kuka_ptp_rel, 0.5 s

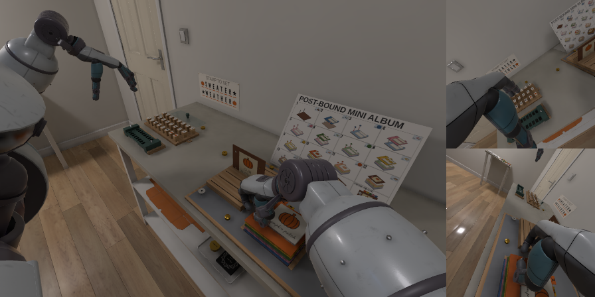R joints 120 60 -83 124 99 -55 -18, 603 -106 851, 1 4 -100, 21 98 4, 8, tips 24 38 133, 26 79 135, 9 54 93. L joints 10 77 71 125 89 -98 23, 490 527 1083, 0 0 -100, -100 0 0, 119, tips 21 14 152, 30 -130 154, 6 -130 154. Torso joints 267. Base. Camera 279 -374 1353, 53 65 -55, 76 -65 -3

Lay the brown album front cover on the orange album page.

R: PTP_REL {A1 1.79, A2 -0.05, A3 0.72, A4 -0.07, A5 1.79, A6 -1.37, A7 0.41}
R: GRIP(8.3)
L: PTP_REL {A1 -0.04, A2 -0.01, A3 -0.06, A4 0.02, A5 -0.04, A6 0.05, A7 0.01}
